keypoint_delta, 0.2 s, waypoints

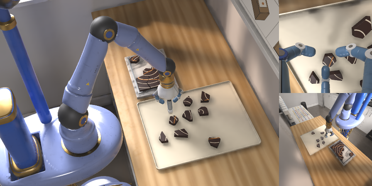R 10 1528 1189, 2 100 2, 90 -1 -44, 44, tips 0 -30 133, 26 15 132, -26 15 133. Base. Camera 2428, -6 77 64, 100 8 0

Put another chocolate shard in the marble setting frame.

R543508401507500517486501474t500501500i499500500m500500500 B500500500
